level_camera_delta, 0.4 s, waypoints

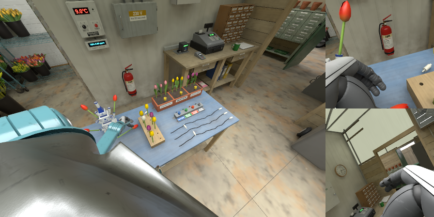R 361 -77 179, -33 22 92, 88 -28 38, 96, tips 15 -12 123, 21 106 124, 4 106 125. L -243 699 463, 38 88 29, 60 0 -80, 36, tips 15 -21 124, 22 -72 126, 4 -72 125. Base. Head 34 49. Camera 777, 0 75 66, 100 0 0

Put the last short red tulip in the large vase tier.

R500500500 L520558516500500500496t500498500i500502500m500502500 B500500500
